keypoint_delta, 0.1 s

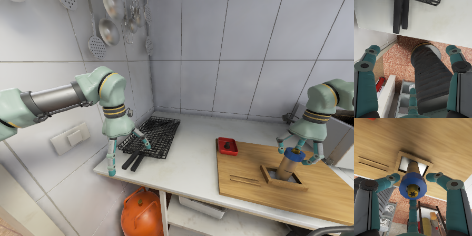R 466 332 359, 0 100 0, 91 0 -41, 64, tips 0 -40 147, 35 20 146, -35 20 146. L -186 297 327, 0 100 0, 90 0 43, 142, tips 0 82 147, 71 -41 147, -71 -41 147. Base. Camera 500, 0 44 90, 100 0 0

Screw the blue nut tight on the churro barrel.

R501500500489499449510499549i501500500m500500500 L500500500500500500500500500 B500500500
